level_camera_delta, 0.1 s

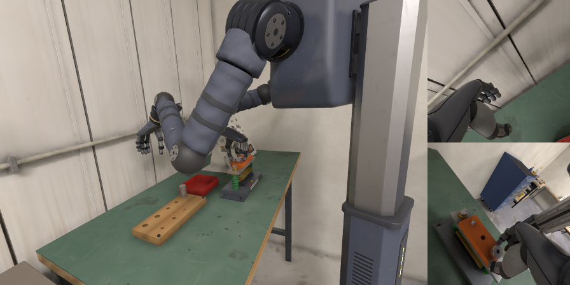R 80 244 793, -1 100 0, 99 1 -13, 21, tips 15 22 124, 15 72 125, 6 44 74, -10 40 66, -21 39 60. L -266 193 821, 0 100 0, 88 0 -48, 59, tips 15 -10 125, 21 -84 126, 4 -84 126, -12 -84 122, -28 -86 110. Base. Camera 1206, -2 21 98, 100 8 0

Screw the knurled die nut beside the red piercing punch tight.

R500500499501462499501t500500500i500499500m500500500l500500500 L500500500500500500501t500500500i500500500m500500500r500500500l500500500 B500500500
